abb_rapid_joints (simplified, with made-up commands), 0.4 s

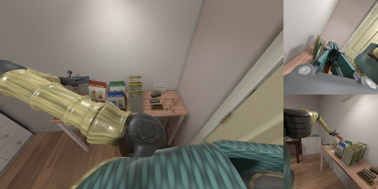R joints 108 10 -44 70 -32 -107 111, 569 -718 293, -98 -20 4, -18 95 26, 0. Torso joints 637. Head -85 41. Camera 58 -85 714, 7 -75 -66, -100 -9 0
MoveAbsJ [108.5,10.0,-43.8,70.3,-31.7,-107.3,111.1], v10, fine, tool0;
g_MoveTo 0.4;
Set_torso [637.3];
Set_head [-84.9,41.0];

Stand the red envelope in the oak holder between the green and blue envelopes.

MoveAbsJ [110.0,7.8,-47.3,82.9,-32.4,-100.9,119.9], v300, fine, tool0;
g_MoveTo 0.0;
Set_head [-84.8,41.0];
